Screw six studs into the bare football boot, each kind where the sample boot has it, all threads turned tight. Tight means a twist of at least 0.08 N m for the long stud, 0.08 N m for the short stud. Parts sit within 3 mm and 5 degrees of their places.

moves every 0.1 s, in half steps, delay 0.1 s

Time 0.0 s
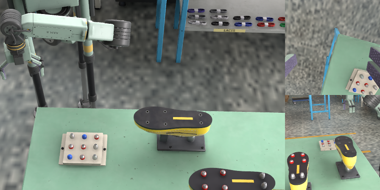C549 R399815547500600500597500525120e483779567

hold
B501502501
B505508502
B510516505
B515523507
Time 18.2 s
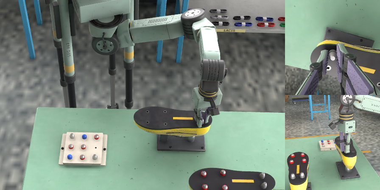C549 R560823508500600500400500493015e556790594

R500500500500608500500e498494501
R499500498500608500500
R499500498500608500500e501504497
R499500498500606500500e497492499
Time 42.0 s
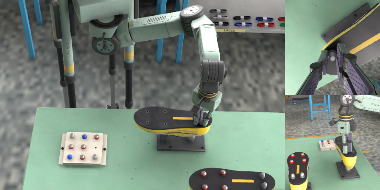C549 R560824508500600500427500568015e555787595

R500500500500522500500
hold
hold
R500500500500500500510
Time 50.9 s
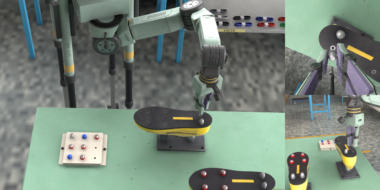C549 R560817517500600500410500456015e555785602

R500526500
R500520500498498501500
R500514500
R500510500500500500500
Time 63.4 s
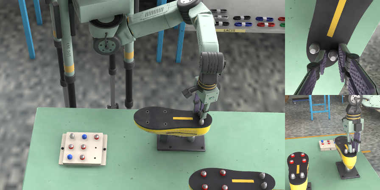C549 R559823517500600500448500586022e553781605

R502500499500398500500e501504502
R501500502500396500500
R500500500500398500500e499498503
R501498502500396500500e500500500
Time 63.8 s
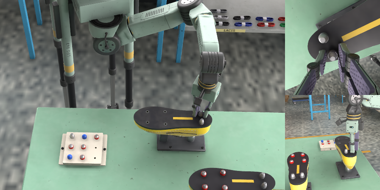C549 R560823517499600500407500537022e553780605

R500500500500400500500
R500500500500416500500e502504499
R498500501500446500486e508514498
R500502500500490500500
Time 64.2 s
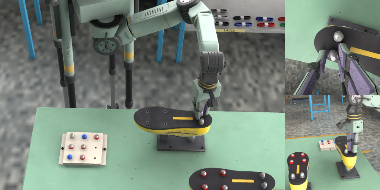C549 R560823517500600500405500468022e552780605

R500500500500534500500
R500500500500572500500
R500500500500596500500
R500500500500608500500
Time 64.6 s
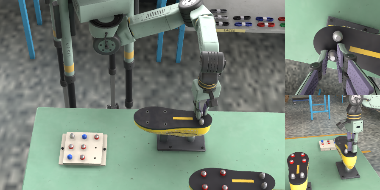C549 R560823517500600500401500484015e554784605

R500500500500610500500
R500500500500610500500
R500500500500610500500e501504497
R500500500500608500500
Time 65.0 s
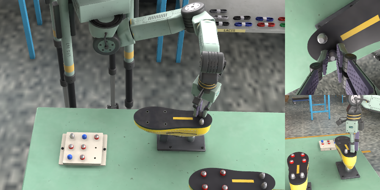C549 R560823517500600500426500567015e556789603

R500500500500610500500e500502500
R500500500500610500500e497492504
R500500500500610500500
R500500500500608500500e499498503
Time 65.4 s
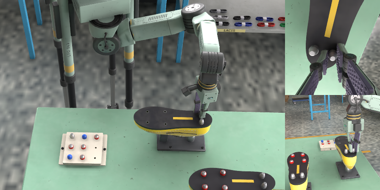C549 R560823517500600500496500600015e556789603

R498500501500608500500e498496505
R498500501500610500500
R500500500500608500500e501504502
R501500502500610500500e499496503
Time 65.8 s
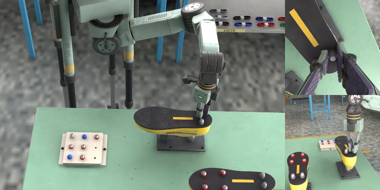C549 R559823517500600500568500573015e557790603

R501500502500600500500
R501500502500566500500
hold
hold
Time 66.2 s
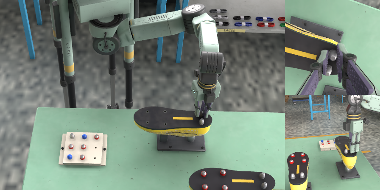C549 R559823517500600500597500524015e557791602

hold
R500500500500478500510
R500500500500454500506
R500500500500428500500
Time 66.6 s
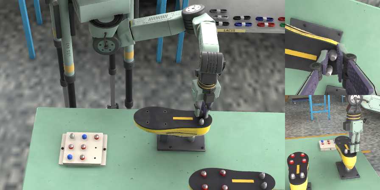C549 R559824517500600500594500533018e557790603

R500500500500410500500
R500500500500398500500e487468509
R500500500500396500500
R500498500500396500500
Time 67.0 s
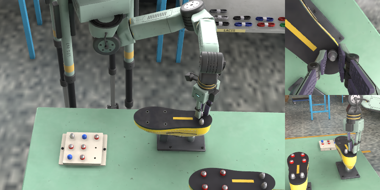C549 R559824517500600500554500584021e554784604

R500498500500400500500
R502500499500398500500e494486505
R502500499500398500500e499496503
R502500499498396501500e499498503
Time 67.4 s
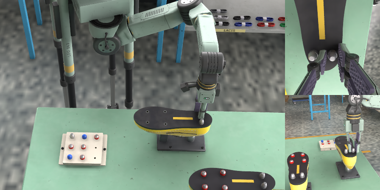C549 R559823517500600501483499599021e553780605

R500500500499396498500e501504502
R500500500500396500500
R500500500500396500500e503504501
R501500502500396500500
